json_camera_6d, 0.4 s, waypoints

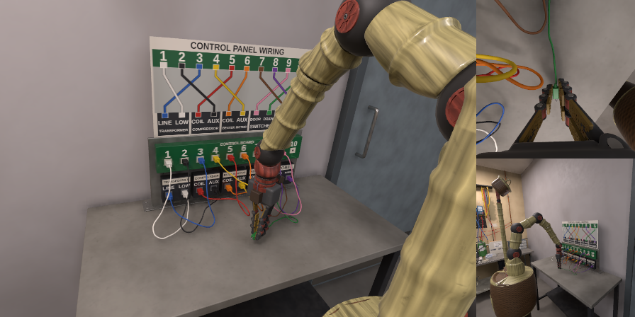R 64 234 887, -9 91 40, 76 32 -57, 13. Base. Camera 612, 8 -91 -40
{"arm": {"position": [0.064, 0.234, 0.887], "rotation": [0.645, -0.252, 0.721, 0.759, 0.323, -0.566], "gripper": 0.013}, "base": [0.000, 0.000, 0.000]}

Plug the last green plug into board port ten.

{"arm": {"position": [0.184, 0.208, 0.871], "rotation": [0.929, -0.074, 0.364, 0.361, 0.404, -0.841], "gripper": 0.000}, "base": [0.000, 0.000, 0.000]}
